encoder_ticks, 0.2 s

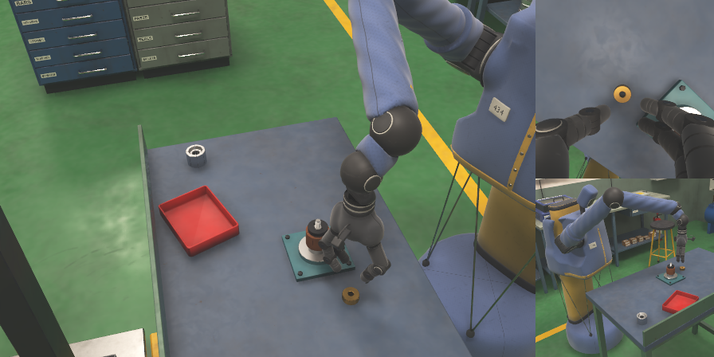R joints 130 2 -125 85 -61 42 -115, 806 107 953, 0 0 -100, 27 -96 0, 40, tips 0 -32 176, 15 31 177, -15 31 177. Torso joints 466. Base. Camera 1358 667 1886, -40 -64 -66, -82 57 -5
3528,2070,627,3011,1354,2530,744,40,0,-32,176,15,31,177,-15,31,177,466,0,0,2048

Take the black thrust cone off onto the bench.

3562,2093,619,3018,1337,2560,715,53,0,-38,177,15,37,178,-15,37,178,466,0,0,2048
